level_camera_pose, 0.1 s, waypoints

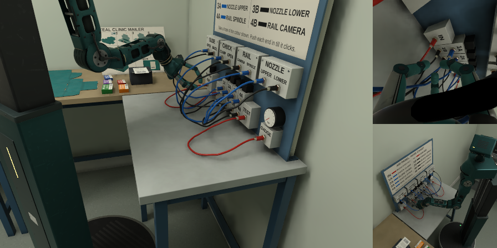R 48 332 1019, 81 58 -12, 29 -56 -78, 25, tips 0 -21 152, 18 10 153, -18 10 152. Base. Camera 444, 1 46 89, 100 -2 0
R512583505581558488529444422025t500500500i500500500m500500500 B500500500

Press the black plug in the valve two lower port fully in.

R508579507580559489529446421025t500499500m499501500
